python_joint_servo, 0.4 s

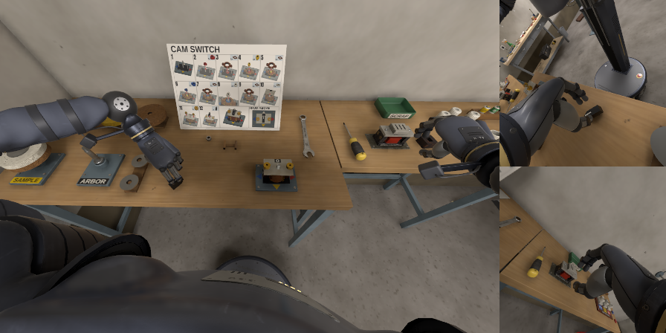R joints 99 87 -104 134 25 -51 59, 517 -342 1057, 49 -17 -85, 87 19 46, 30, tips 15 24 125, 24 69 125, 6 69 125, -10 40 66, -21 39 60. L joints 95 83 -110 113 123 -76 -95, 335 327 924, 0 0 -100, 45 90 0, 30, tips 15 -24 125, 24 -69 125, 7 -70 125, -10 -40 66, -21 -39 59. Torso joints 697. Head 14 56. Camera 118 17 1397, 54 13 -83, 24 -97 0
right.servo_j([1.730, 1.520, -1.808, 2.337, 0.441, -0.886, 1.027])
right.gripper.move(0.030)
right.move_thumb(0.015, 0.024, 0.125)
right.move_index(0.024, 0.069, 0.125)
right.move_middle(0.006, 0.069, 0.125)
right.move_ring(-0.010, 0.040, 0.066)
right.move_little(-0.021, 0.039, 0.060)
left.servo_j([1.663, 1.454, -1.928, 1.980, 2.139, -1.330, -1.662])
left.gripper.move(0.030)
left.move_thumb(0.015, -0.024, 0.125)
left.move_index(0.024, -0.069, 0.125)
left.move_middle(0.007, -0.070, 0.125)
left.move_ring(-0.010, -0.040, 0.066)
left.move_little(-0.021, -0.039, 0.059)
torso.move(0.697)
head.move(0.242, 0.978)

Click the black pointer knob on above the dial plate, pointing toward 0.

right.servo_j([1.734, 1.633, -1.807, 2.286, 0.452, -0.713, 0.885])
right.move_thumb(0.014, 0.024, 0.125)
right.move_index(0.024, 0.068, 0.125)
right.move_little(-0.021, 0.040, 0.059)
left.servo_j([1.670, 1.456, -1.923, 1.982, 2.141, -1.338, -1.655])
left.move_index(0.023, -0.069, 0.126)
left.move_middle(0.007, -0.069, 0.126)
torso.move(0.694)
head.move(0.240, 0.978)
